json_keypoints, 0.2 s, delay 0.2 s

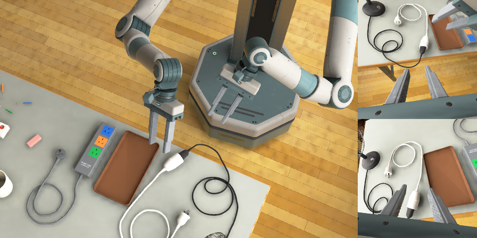R 776 -180 133, 58 7 -81, -38 -86 -34, 56. L 623 -31 142, 54 -27 -80, -19 -96 20, 39. Camera 1382 88 1652, -42 -14 -90, -31 95 0
{"right": {"points": [705.6, -187.8, 230.3, 789.9, -147.4, 146.2, 761.5, -212.5, 120.3]}, "left": {"points": [558.2, 2.0, 237.1, 617.3, -59.3, 147.5, 628.8, -2.3, 135.7]}}

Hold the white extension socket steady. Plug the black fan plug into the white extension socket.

{"right": {"points": [698.5, -186.8, 234.0, 787.7, -149.5, 153.5, 759.4, -214.7, 127.5]}, "left": {"points": [558.2, 1.9, 237.1, 617.4, -59.4, 147.6, 628.8, -2.4, 135.8]}}
